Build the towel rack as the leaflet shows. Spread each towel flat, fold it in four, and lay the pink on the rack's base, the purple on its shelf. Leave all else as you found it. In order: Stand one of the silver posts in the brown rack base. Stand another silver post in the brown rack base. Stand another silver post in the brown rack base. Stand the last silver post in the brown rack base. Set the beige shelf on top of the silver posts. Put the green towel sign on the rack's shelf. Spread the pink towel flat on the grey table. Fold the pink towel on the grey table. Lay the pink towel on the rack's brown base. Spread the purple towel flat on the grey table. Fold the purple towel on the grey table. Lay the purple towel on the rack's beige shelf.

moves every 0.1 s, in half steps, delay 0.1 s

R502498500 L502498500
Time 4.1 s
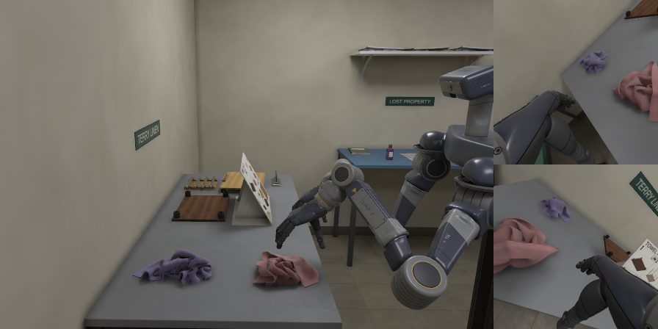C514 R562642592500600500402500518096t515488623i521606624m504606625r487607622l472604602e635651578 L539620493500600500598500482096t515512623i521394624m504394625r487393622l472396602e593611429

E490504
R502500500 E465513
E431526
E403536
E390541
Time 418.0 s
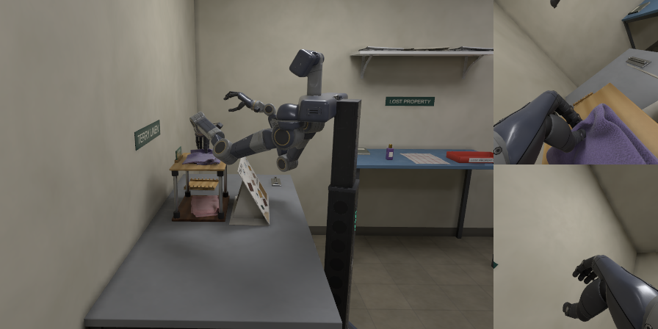C514 R475546775411537527464407511052t515513625i521580626m504580625r488581622l472583609e556622741 L446604740501598521498521402005t517472624i521452625m505452626r487454622l472451609e479586641

Li499511495m500506497r500499500
Lt500487497i500503499m499499499r500493501l499494501
Lt499499499i500486502m499484501r499484501l498482502
Lt498509500i500474501m500471502r499476501l500475501
Lt498512501i499476500m501478500r500477500l501482499
Lt498513501i500482498m501487498r501487499l501492499
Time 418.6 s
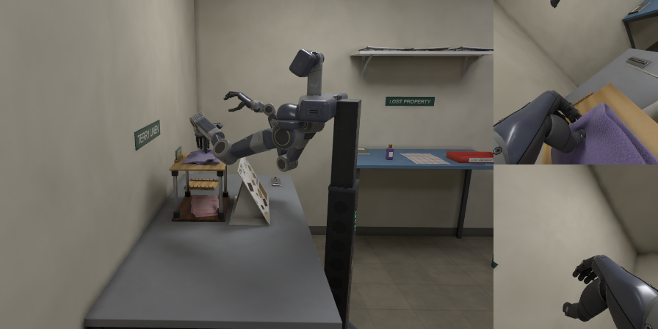C514 R475546775411538527464407511052t515513625i521580626m504580625r488581622l472583609e556622741 L446604740501598521498521402028t516476624i521435628m504431627r486433623l471430611e479586641

Lt499509500i500493498m500496498r501494499l501494499
Li500498499l501495499
hold
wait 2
L501498497t500501500
L501496497
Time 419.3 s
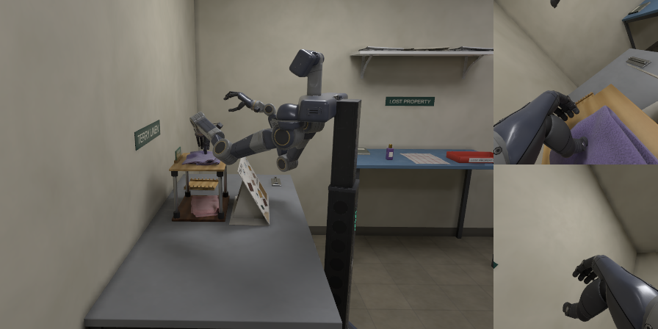C514 R475546775411537527464407511052t515513625i521580626m504580625r488581622l472583609e556622741 L446604740501598521498521402046t515485624i521424625m504423625r487423622l472421609e479586641

L503496496
L503496496t500500501
L503494496
L503494496501500502500t500499500
L501494497
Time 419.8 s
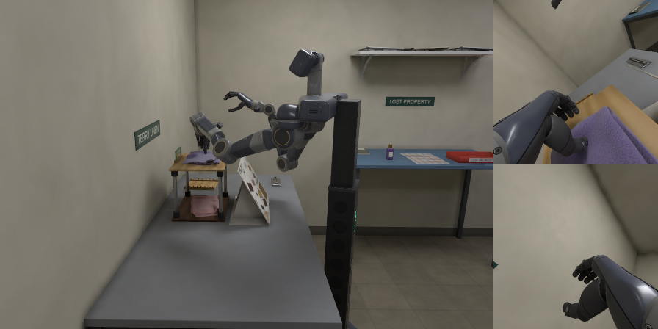C514 R475546775411538527464407511052t515513625i521580626m504580625r488581622l472583609e556622741 L446603740501598521498521402046t515485625i521424625m504423625r487423622l472421609e479585641

Lt500499500
L503492496t500499500
L503490496
L503480496
L503470496
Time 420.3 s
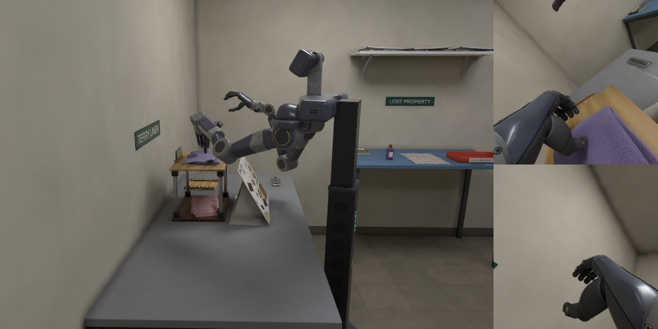C514 R475546775411538527464407511052t515513625i521580626m504580625r488581622l472583609e556622741 L446602740500598521498521402044t515483624i521424625m504423625r487423622l472421609e479585641

L503460496
L505454497
L518450495503500501500
L531452495506500499500
L549454494509500500500
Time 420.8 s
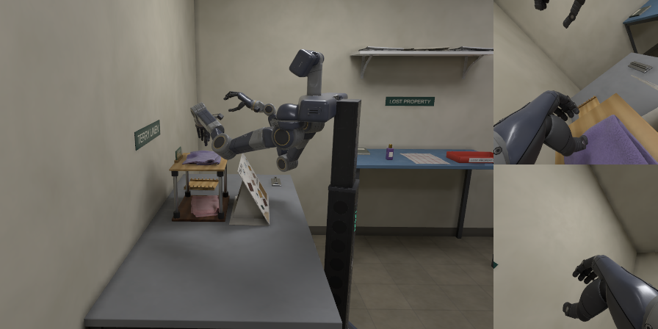C514 R475546775411538527464407511052t515513625i521580626m504580625r488581622l472583609e556622741 L448590740500597522498522403044t515483624i521424625m504423625r487423622l472421609e477580641

L564456493511500499500
L570458492511500499500e499518485
L573458493512500501500e498514488
L571460494512500501500
L565462495511500499500
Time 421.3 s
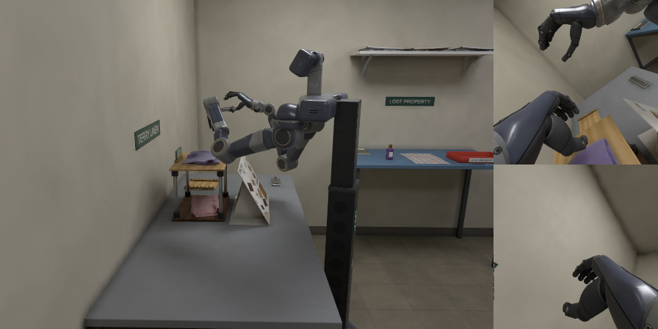C514 R475546775411537527464407511052t515513625i521580626m504580625r488581622l472583609e556622741 L464579739500595531498531405044t515483624i521424625m504423625r487423622l472421609e477585638

L550470496508502498500
L534480496506502499500
L518490495
hold
hold
